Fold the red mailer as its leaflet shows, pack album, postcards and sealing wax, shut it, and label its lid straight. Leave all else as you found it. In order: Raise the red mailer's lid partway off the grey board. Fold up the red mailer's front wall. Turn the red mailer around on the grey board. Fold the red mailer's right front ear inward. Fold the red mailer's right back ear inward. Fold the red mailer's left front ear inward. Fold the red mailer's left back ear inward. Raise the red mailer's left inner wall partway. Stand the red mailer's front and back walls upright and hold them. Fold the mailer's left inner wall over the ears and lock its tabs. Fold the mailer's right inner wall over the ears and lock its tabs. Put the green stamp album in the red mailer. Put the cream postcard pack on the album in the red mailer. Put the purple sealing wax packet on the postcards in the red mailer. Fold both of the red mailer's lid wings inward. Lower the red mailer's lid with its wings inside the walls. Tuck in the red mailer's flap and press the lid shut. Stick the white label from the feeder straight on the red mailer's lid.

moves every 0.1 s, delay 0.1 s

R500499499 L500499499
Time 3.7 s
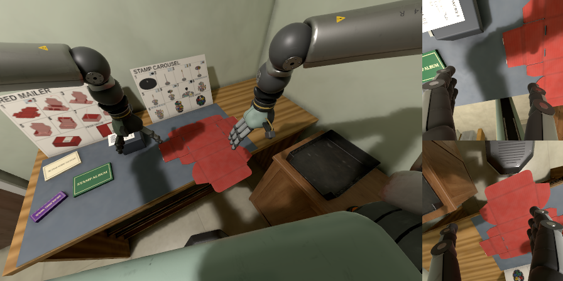C551 R534600332499600500402500481126t500425645i523574647m500574647r477574647e600507303 L427613336500600500598500518126t500576645i523426647m500426647r477426647e384516280 E489551

R501499499502492501500t500503500i500496500m500496500r500496500 L499497495500492498500t500496500i500504500m500504500r500504500
R501500499504480502500t500507500i500493500m500493500r500493500 L498494489500481496500t500493500i500507500m500507500r500507500
R501499499506473502500t500510500i500490500m500490500r500490500 L497492485500474494500t500490500i500510500m500510500r500510500
R502499499506471502500t500511500i500490500m500490500r500490500 L497491484500471493500t500489500i500510500m500510500r500510500
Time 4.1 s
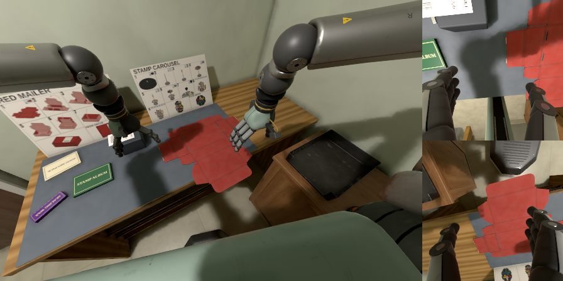C552 R534600332497600504408499462121t500429645i523568647m500568647r477568647e602508302 L426611333504600500593496537121t500571645i523432647m500432647r477432647e380517277 E489551

R502499500506471502500t500509499i500490499m500490499r500490499e512503492 L497492484500472493500t500491500i500511500m500511500r500511500
R502500500506471503500t500507499i500490499m500490499r500490499 L497492484500472494500t500492500i500511500m500511500r500511500
R502500501506471503500t500506500i500489500m500489500r500489500 L498492485500471494500t500494500i500511500m500511500r500511500
R503500500506470502500t500506500i500489500m500489500r500489500 L498492485500471494500t500494500i500511500m500511500r500511500e484506478
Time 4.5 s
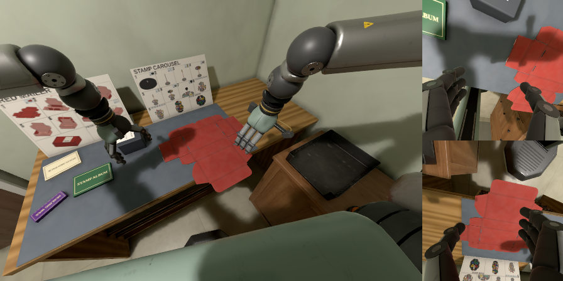C551 R535600333490599510433501426098t500440645i523555646m500555646r477555646e608510298 L425608327513599504568488572097t500560646i523445647m500445647r477445647e371521268 E489551

R503500500506470502500t500507500i500489500m500489500r500489500e517518495 L498492484500472493500t500493500i500511500m500511500r500511500
R502500500506471503500t500508500i500488500m500488500r500488500 L498491484500472493500t500492499i500511500m500511500r500511500
R502500501506471503500t500509500i500488500m500488500r500488500 L497492484499471493500t500491499i500511500m500511500r500511500
R503500501507471502500t500510500i500488500m500488500r500488500 L497492484499471494500t500491500i500512500m500512500r500512500
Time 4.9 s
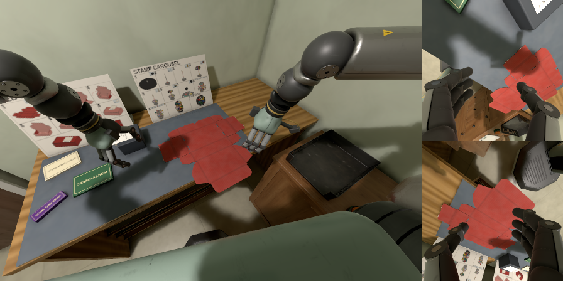C551 R536600334481597513471507404077t500447645i523542647m500542647r477542647e616517295 L424604321520597512529483594077t500553645i523458647m500458647r477458647e363524257 E489551

R503500500506471502500t500510500i500488500m500488500r500488500 L498492484500472494500t500490500i500512500m500512500r500512500
R502500500506471502500t500510500i500488500m500488500r500488500e512517495 L498492485500472494500t500490500i500512500m500512500r500512500
R501500500505479502500t500510500i500490500m500490500r500490500 L498494489500479495500t500490500i500511500m500511500r500511500
R501499500502490501500t500510500i500495500m500495500r500495500 L500497495t500490500i500506500m500506500r500506500
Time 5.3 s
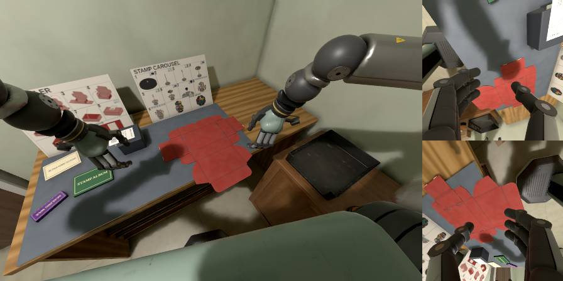C551 R537601335472595512513517402053t500457645i523528647m500528647r477528647e622524292 L423601315522595520487482597053t500543645i523471647m500471647r477471647e358529247 E489551

Rt500511500i500497500m500497500r500497500 Lt500489500i500504500m500504500r500504500
Rt500512499i500498500m500498500r500498500 Lt500488500
Rt500506500i500499500m500499500r500499500 Lt500495500
Rt500507498i500495499m500495499r500495499 L500499498500500500500t500493498i500505499m500505499r500505499
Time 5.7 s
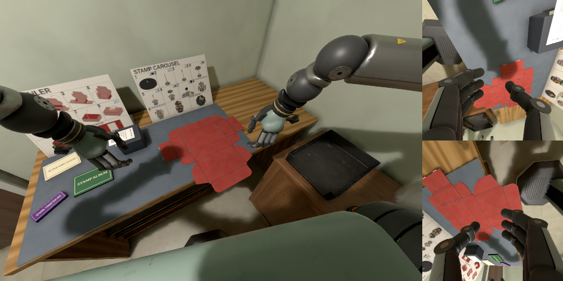C551 R537601335471595512518517403037t500469645i523524647m500524647r477524647e623525291 L423601314522595521483483597037t500531645i523477647m500477647r477477647e357530245 E489551

R500499498t500502500i500499500m500499500r500499500 Lt500498500i500501500m500501500r500501500
R500499497t500504500 Lt500495500
Rt500506499i500498500m500498500r500498500 Lt500492498i500502499m500502499r500502499
Rt500516495i500493498m500493498r500493498 Lt500497500i500499500m500499500r500499500
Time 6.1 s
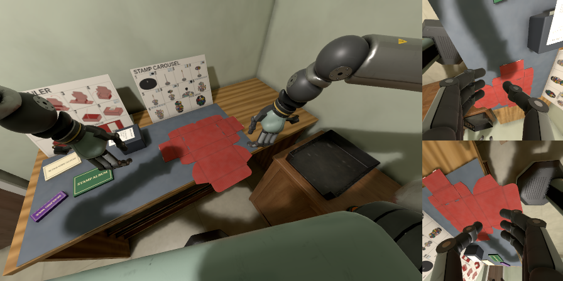C551 R537601334471595512518517403032t500472645i523522646m500522646r477522646e623525291 L423601314522595521482483597031t500528645i523479647m500479647r477479647e357530245 E489551

Rt500502500i500501500m500501500r500501500
hold
Ri500505501m500505501r500505501 B500499501
Li500499500m500499500r500499500 B503493506
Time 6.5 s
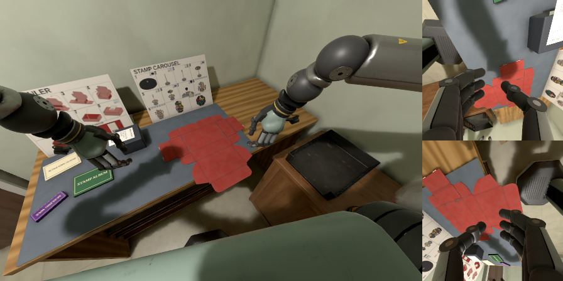C551 R537601334471595512518517403025t500478644i523521646m500521646r477521646e623525291 L423601314522595521483483597029t500525645i523478647m500478647r477478647e357530245 E489551

R501499499 B509482516
B515469526
B519458535
B523452541
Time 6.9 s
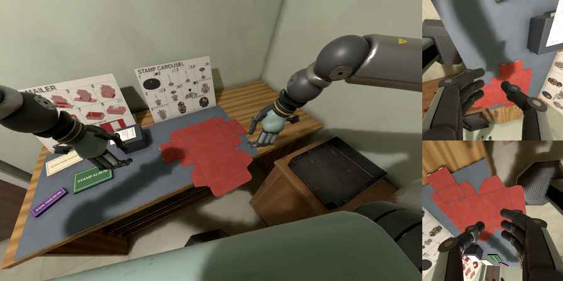C551 R538600335472595512518518403029t500476645i523523646m500523646r477523646e623525289 L424601315523595521482482597030t500525645i523477647m500477647r477477647e357530247 E489551

B526447545
B527445547
B526446547
B524451543
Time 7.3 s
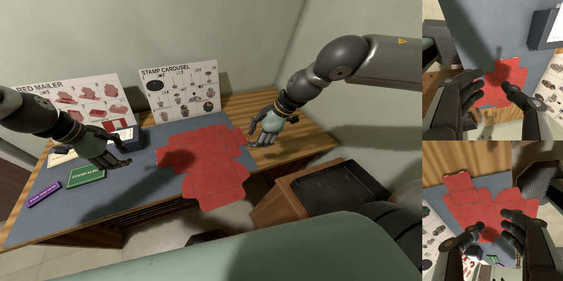C551 R537601335471595512518517403029t500476645i523523646m500523646r477523646e621525287 L423601314522595521483483597030t500525645i523477647m500477647r477477647e354530246 E489551

B521458537
B516467530
B511477520
B505489510
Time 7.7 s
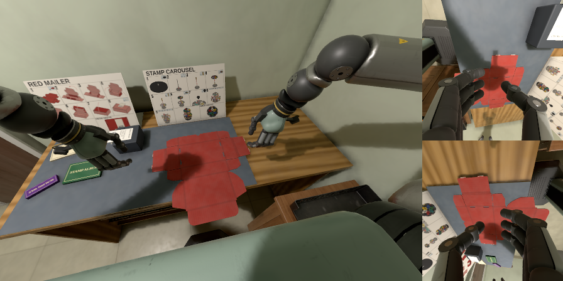C552 R536601334471595511518517403029t500476645i523523646m500523646r477523646e621525288 L423601314522595521483483597030t500525645i523477647m500477647r477477647e355530244 E489551

hold
hold
hold
hold
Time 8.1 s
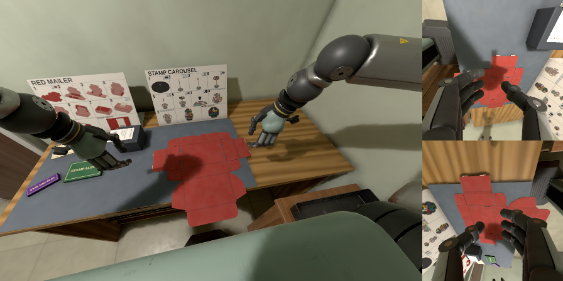C551 R537600334472595512518518403029t500476645i523523646m500523646r477523646e623525291 L423601314523595521482482597030t500525645i523477647m500477647r477477647e357530245 E489551

hold
hold
hold
hold
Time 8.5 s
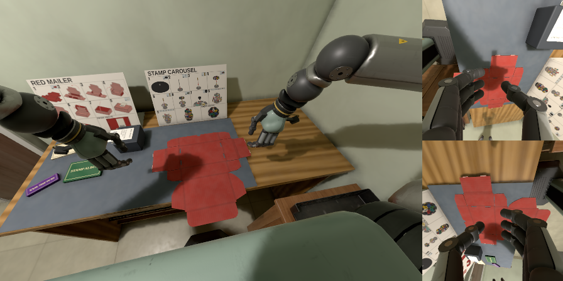C551 R537601334471595512518517403029t500476645i523523646m500523646r477523646e623525290 L423601314522595521483483597030t500525645i523477647m500477647r477477647e357530244 E489551

hold
hold
E510498
E528493
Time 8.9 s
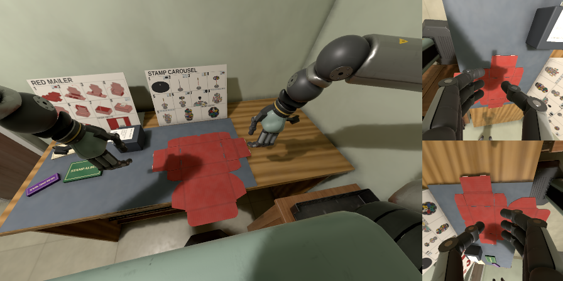C551 R537600334471595512518517403029t500476645i523523646m500523646r477523646e623525290 L423601314522595521483483597030t500525645i523477647m500477647r477477647e357530245 E489551

E544489
E543489
hold
hold
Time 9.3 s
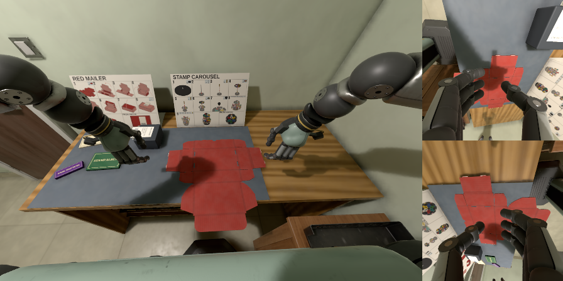C549 R553601326474595516502517402029t500476645i523523646m500523646r477523646e631526269 L438601324526595517498483598030t500525645i523477647m500477647r477477647e361531267 E498548

hold
hold
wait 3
R498508490493511504500t500496500i500503500m500503500r500503500 L513509511497501495500t500503500i500497500m500497500r500497500
R496517480486522507500 L526520523493503491500t500507500i500493500m500493500r500493500
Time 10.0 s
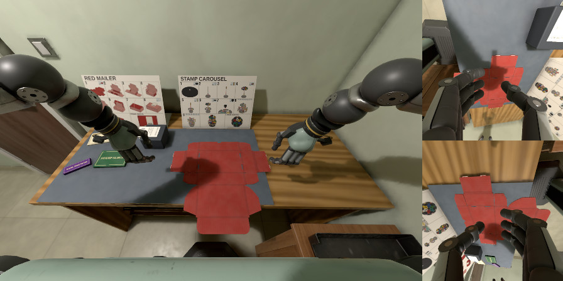C549 R556601324474595517499517402029t500476645i523523646m500523646r477523646e632526265 L441602326526595517501483598030t500525645i523477647m500477647r477477647e362531270 E500548

R497521478484525508500 L530524529492503489500t500510500i500490500m500490500r500490500
R497520478484525509500 L530523529493503489500t500512500i500489500m500489500r500489500
R496520476484526509500 L530523527493503488500t500512500i500488500m500488500r500488500
R496519476484526509500 L530523526493503488500
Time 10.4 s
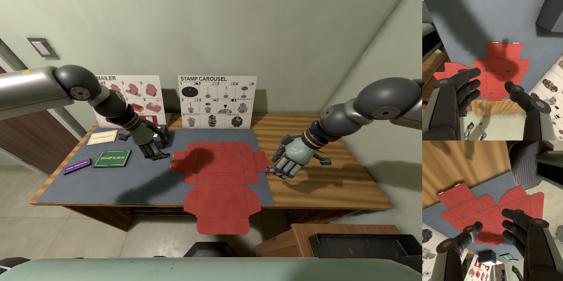C549 R554609317468594507468496405035t500473645i523525646m500525646r477525646e635533263 L451610336539592506503492600043t500531645i523470647m500470647r477470647e369534283 E500548

R496520476484526509500 L530523527493503488500i500495500m500495500r500495500
R497520477484526508500 L529523528493503489500e527517532
R496520477484525508500 L529523528493503489500e530518531
R496520477484525509500 L530523528493503488500e533522531
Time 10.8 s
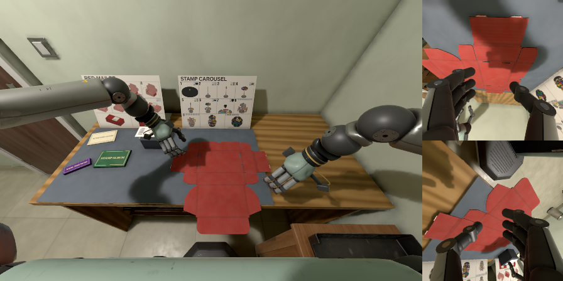C549 R552619305455589499434466433035t500472645i523526646m500526646r477526646e639543256 L467622349555583491508505600062t500541645i523460647m500460647r477460647e380541297 E500548

R496520476484526509500e507525473 L530523527492503488500
R496520476484526509500 L529523527493502489500
R496520476484525509500 L529524527493502489500
R496518478485524508500 L528521526493502489500
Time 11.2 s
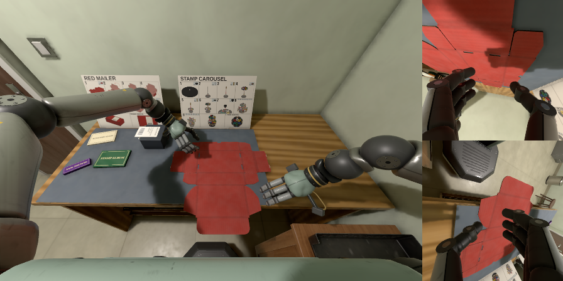C549 R550628295442582498422444474035t500472645i523526646m500526646r477526646e642553243 L480632361568570479515515598063t500541645i523460647m500460647r477460647e396552310 E500548

R497511486491515505500 L516513516496501493500
L504504505
R499499498
hold
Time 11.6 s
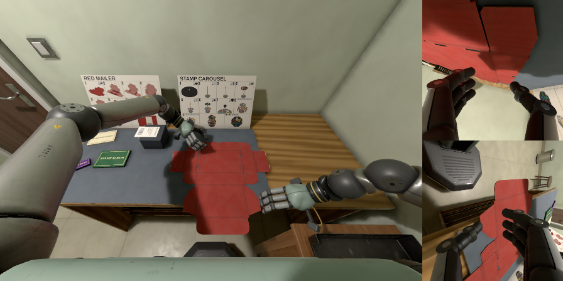C549 R549633290435576500424435501035t500472645i523526646m500526646r477526646e642557234 L488638368574561472519520596063t500541645i523460647m500460647r477460647e411560316 E500548

hold
hold
R500500500
R499500500 L500498498
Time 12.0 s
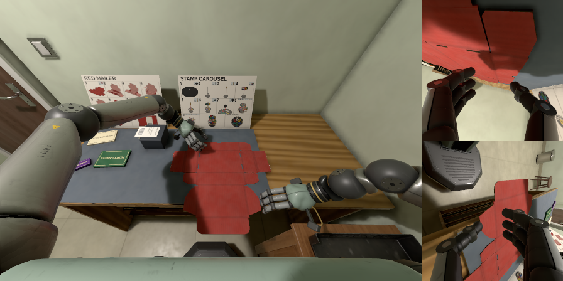C549 R549633290436576500424436500035t500472645i523526646m500526646r477526646e643558234 L488638369574561473519520596063t500541645i523460647m500460647r477460647e411560316 E500548

hold
hold
hold
L499499499
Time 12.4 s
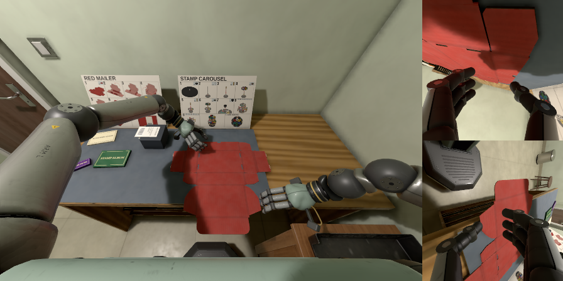C549 R549633290436576500424436500035t500472645i523526646m500526646r477526646e643557234 L488638368574561473519520596063t500541645i523460647m500460647r477460647e410560316 E500548

R499504499500500501500 L499504499
R499513499500500503500 L499512499
R500520499500500505500 L499517499
R500522499500500506500 L499515499
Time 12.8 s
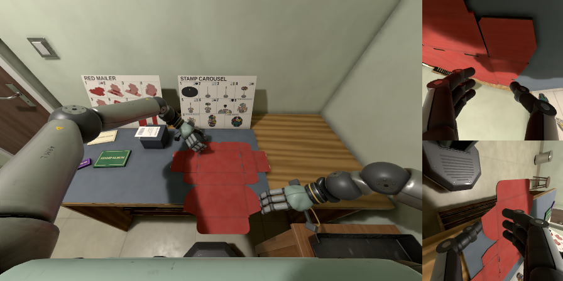C549 R549637290433574500426433500035t500472645i523526646m500526646r477526646e643557235 L488642368574561473519520596063t500541645i523460647m500460647r477460647e411561316 E500548

R500522499500500506500 L499512499
R500521499500500506500 L499510498
R494517499500500505500 L499508498
R482508499e498503518 Le504505499
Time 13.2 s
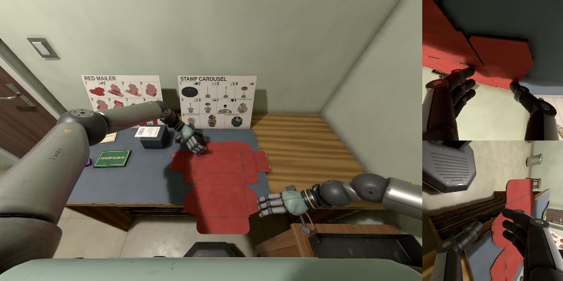C549 R549647290426568500432426500035t500472645i523526646m500526646r477526646e642558239 L488645369574561473519520596063t500541645i523459646m500460647r477460647e413564317 E500548

R474501500
R470498500
R477494501 L499508497t500502500
R487488502 Li500502501
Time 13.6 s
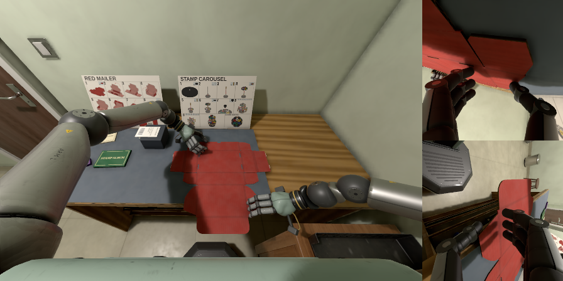C549 R540648290426567499433426500036t500472645i523526646m500526646r477526646e641559247 L488645369574561473519520596062t500540645i523459646m500460647r477460647e414564317 E500548

R492485505
R494484510 Lt500503501i500503501
R495486517 Lt500503501
R496489524 Lt500503501
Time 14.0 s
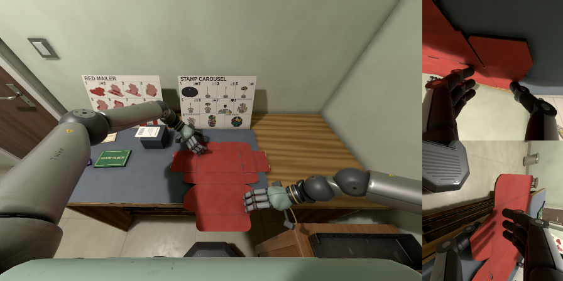C549 R535643293426567500433426500036t500472645i523526646m500526646r477526646e641559250 L488645370574561473519520596062t500541645i523459646m500460647r477460647e414564317 E500548

R498490527495504502500
R500489522486510506500 Li500503501
R502488518480513509500t500501500 Lt500504500
R502488516477515511500t500502501
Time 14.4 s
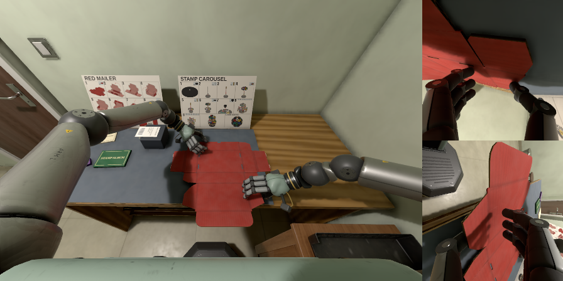C549 R535637304421562498439423517036t500471645i523526646m500526646r477526646e640558255 L488645369574561473519520596062t500540645i523459646m500460647r477460647e414564317 E500548

R502488517477515511500
R501488517477515510500 Li500503501
R501486518477517508500 Lt500503501i500503501
R501484520478520505500t500504499
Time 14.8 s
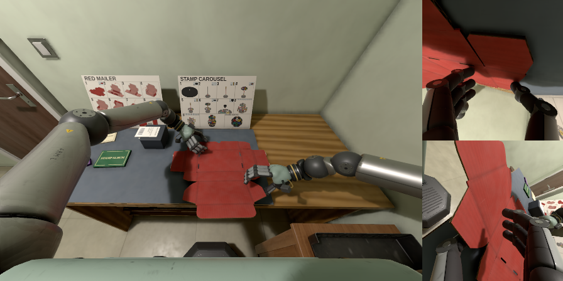C549 R536633310413549497457426552038t500470646i523526646m500526646r477526646e639559256 L488645370574561473519520596064t500542645i523459646m500460647r477460647e414564317 E500548

R501482522478521503500t500505499
R500482523477522502500 Li500504501
R501485526476520500500t500506498 Lt500501500
R501488530474516499500e496494518 Lt500498500i500503500m500501500r500501500
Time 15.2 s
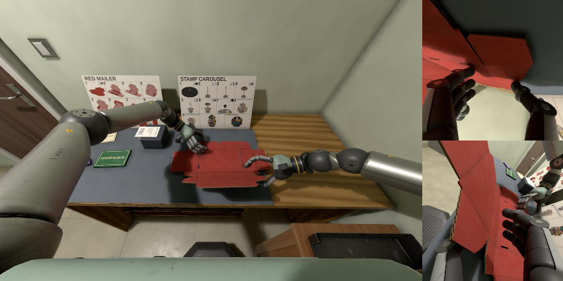C549 R537625321411545509486453587038t500470646i523526646m500526646r477526646e640559254 L488645370574561473519520596065t500543645i523460647m500460647r477460647e414564317 E500548

R501492533473512497500t500506498 Lt500493499i500504500m500503500r500503500
R500495535473508494500 Lt500489498i500506499m500505499r500505499
R500500536473505493500t500505499 Lt500490499i500506500
R499503535475502493500 Lt500495500i500504500m500501500r500501500
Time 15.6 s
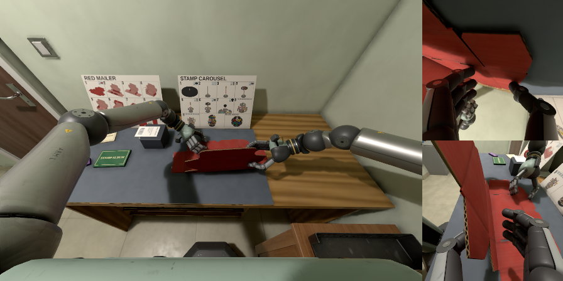C549 R538621335415552503499492600034t500473644i523526646m500526646r477526646e636556265 L488645369574561473519520596056t500537644i523461646m500464646r477464646e414564317 E500548

R498506533478501495500 Lt500506501i500498502m500496501r500496501
R498509532480500497500t500502500
R499513529482500499500t500501500 Lt500507500
R499516526484500499500t500501500 Lt500507501
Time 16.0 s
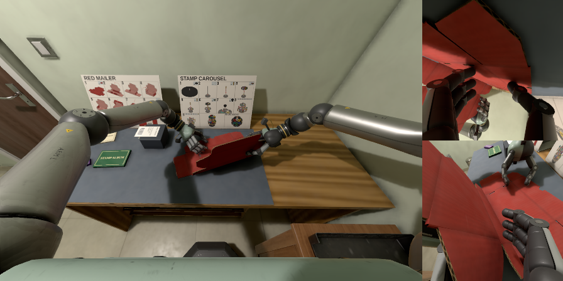C549 R538624348418555488500522598033t500475644i523526646m500526646r477526646e625555286 L488645369574561472519521596057t500537645i523461646m500462647r477462647e414564317 E500548

R499513518490500499500t500501500 Lt500506500i500497501
R498506508496500499500 Lt500506500
R499497490505500500500 Lt500507500i500497501
R500487471516500500500
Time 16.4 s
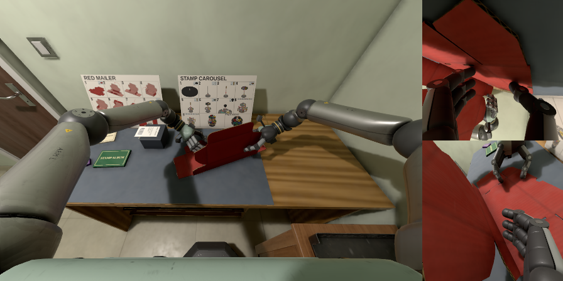C549 R538628355418553479500537593035t500473645i523526646m500526646r477526646e614557297 L489645369574561472519521596061t500540645i523461646m500461647r477461647e414564316 E500548

R501482458524500501500t500501499 Lt500507501
R503485454527500503500 Li500497502
R505492453527500505500t500499500
R507497453527500506500
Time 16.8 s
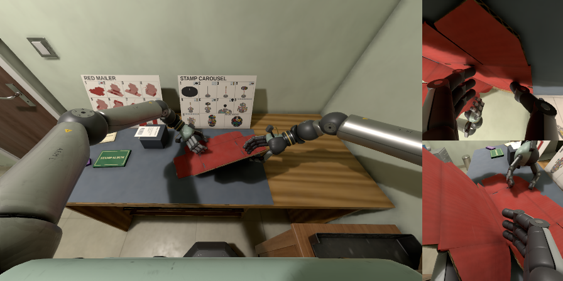C549 R539623338416555499500502600034t500474644i523526646m500526646r477526646e632557275 L488645369574561472519520596063t500542645i523462646m500461647r477461647e414564317 E500548

R514503457523500505500 Lt500505500i500495501
R525508466516499503500t500499500 L498509497i500495501
R537510476510499501500 Li500494501
R546507487
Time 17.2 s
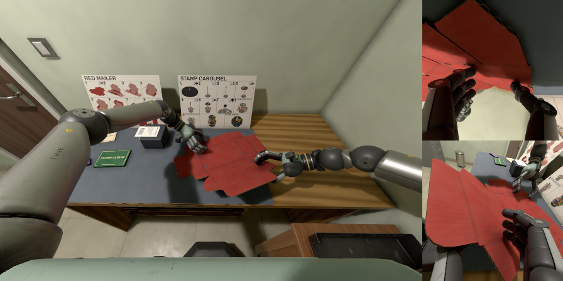C549 R548624322413548515500471596035t500473645i523526646m500526646r477526646e641558248 L488645369574561472519520596064t500543645i523462647m500461647r477461647e414564317 E500548

R538503494
R518501498 Lt500504500i500493501
hold
hold
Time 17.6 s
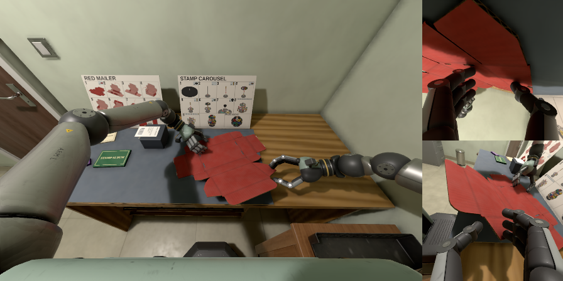C549 R561626319413547516500469595035t500472645i523526646m500526646r477526646e642556238 L488645370574561472519520596064t500542645i523461647m500461647r477461647e414564317 E500548

hold
Li500493501
hold
R498499500 Lt500504500
Li500492500
R498499500
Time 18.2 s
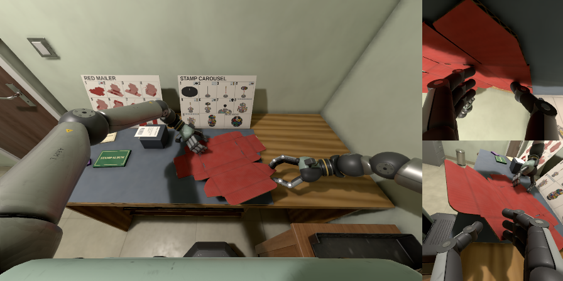C549 R561626319413547516500469595035t500472645i523526646m500526646r477526646e642556238 L488645370574561472519520596063t500542645i523461647m500461647r477461647e414564317 E500548

hold
hold
R499504508509490503500t500501500i500499500m500499500r500499500
R499509517518480506500t500502500 Li500494501
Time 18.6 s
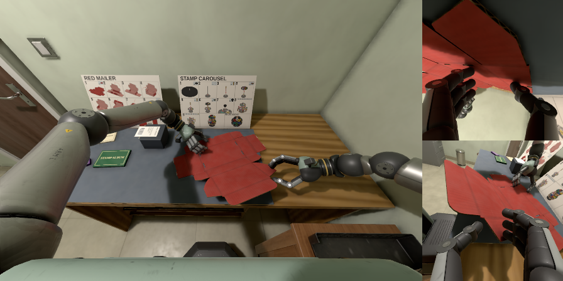C549 R561626319413547516500469595035t500472645i523526646m500526646r477526646e642556238 L488645370574561473519519596063t500542645i523459646m500461647r477461647e414564317 E500548

R498511521520477507500t500509498i500496499m500496499r500496499 Lt500503501
R498510521520477508500t500501500i500501500m500501500r500501500e486508553
R498509519520477508500t500507498i500496499m500496499r500496499 Lt500503501i500497501
R498509519521477507500t500497501i500500501m500500501r500500501 Li500498501
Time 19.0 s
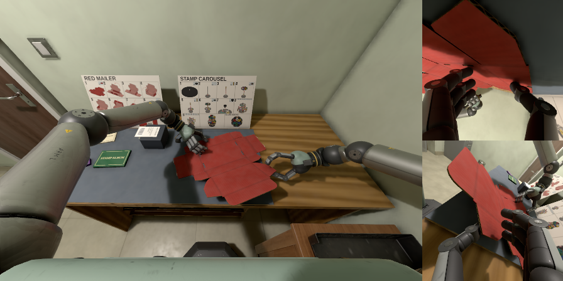C549 R560631328406534495474439575029t500477644i523524646m500524646r477524646e639561258 L488645369575561473519519596063t500541645i523457646m500461647r477461647e414565317 E500548

R496509517520479506500 Li500499501
R493508514518482506500 Li500499501
R486507503512489506500 Li500500501
R481505493506497505500 Lt500504500
